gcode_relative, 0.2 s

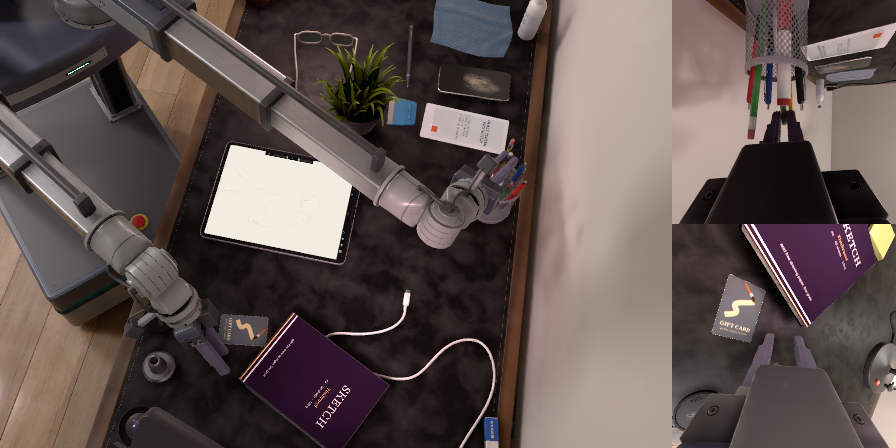R 779 26 40, 47 13 -87, 84 -37 40, 30. L 776 621 158, -25 89 -38, -95 -30 -9, 9. Camera 1117 -27 1274, -33 26 -91, 55 83 4

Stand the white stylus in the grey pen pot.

T2 G91 G1 X0.2 Y0.2 Z-0.3 A0.0 B0.0 C0.0 S22.2
